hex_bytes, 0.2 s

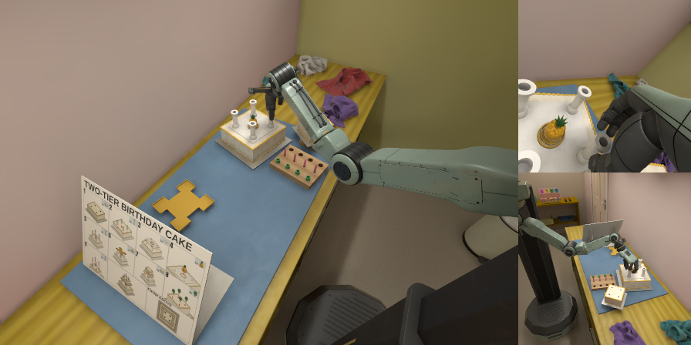R 47 609 866, -1 100 6, -1 -6 100, 40, tips 19 26 149, 31 85 150, 8 85 150, -13 51 74. Base. Camera 790, 0 75 66, 100 1 0

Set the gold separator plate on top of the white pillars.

80F7F56E68188107AB8197FF7B08067FE84E8098008538008007F5822800800800
